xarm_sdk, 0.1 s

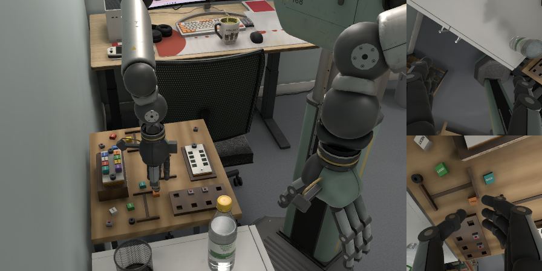R 501 -157 874, -1 0 -100, -66 -75 1, 25, tips 0 -22 145, 23 21 147, 0 20 146, -23 20 147. L 484 309 1095, 0 0 -100, 0 -100 0, 126, tips 0 76 145, 23 -74 147, 0 -74 147, -23 -74 147. Camera 935 525 1629, -53 -60 -60, -76 65 1
right.set_servo_cartesian([501.0, -157.3, 874.2, 179.6, 0.2, -41.5])
right.set_gripper_position(165)
right.move_thumb(0.0, -22.2, 145.5)
right.move_index(23.0, 20.5, 146.9)
right.move_middle(0.0, 20.0, 146.4)
right.move_ring(-23.0, 19.8, 146.9)
left.set_servo_cartesian([484.1, 308.9, 1094.7, 180.0, 0.1, 0.0])
left.set_gripper_position(850)
left.move_thumb(0.0, 75.7, 144.9)
left.move_index(23.0, -74.1, 146.5)
left.move_middle(0.0, -74.1, 146.5)
left.move_ring(-23.0, -74.1, 146.5)

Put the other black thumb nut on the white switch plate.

right.set_servo_cartesian([551.5, -139.7, 872.2, 180.0, -0.3, -30.5])
right.set_gripper_position(164)
right.move_thumb(0.0, -21.9, 145.4)
right.move_index(23.0, 20.2, 147.0)
right.move_middle(0.0, 20.3, 147.1)
right.move_ring(-23.0, 19.9, 146.9)
left.set_servo_cartesian([484.2, 309.0, 1094.6, 179.9, 0.1, 0.0])
